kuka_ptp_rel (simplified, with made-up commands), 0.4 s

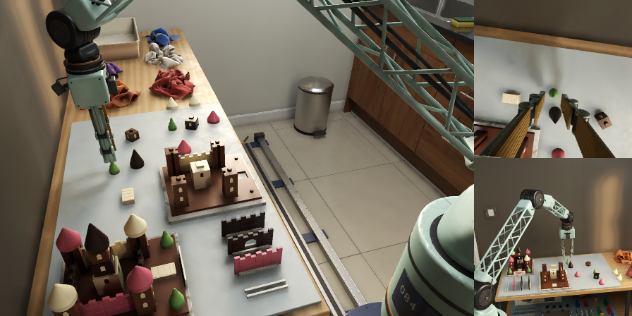R joints 38 49 75 0 57 -38, 761 -570 872, -2 1 -100, 0 -100 -1, 42. Torso joints 22. Base. Camera 646 323 1454, -23 -77 -60, -96 28 0

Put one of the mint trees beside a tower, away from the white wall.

PTP_REL {A1 0.03, A2 0.01, A3 0.13, A4 0.01, A5 -0.17, A6 -0.04}
